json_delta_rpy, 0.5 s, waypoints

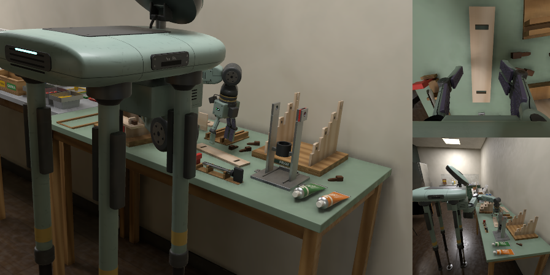R 572 76 71, 2 13 -99, 99 -15 0, 75. Base. Camera -752 -865 594, 76 58 -31, 62 -78 6

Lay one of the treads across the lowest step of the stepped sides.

{"arm": {"position": {"x": 1.5, "y": 0.3, "z": -49.3}, "rotation": {"roll": 0.0, "pitch": -0.1, "yaw": -0.1}}, "base": {"forward": -0.1, "left": 0.0, "turn_left": 0.0}}
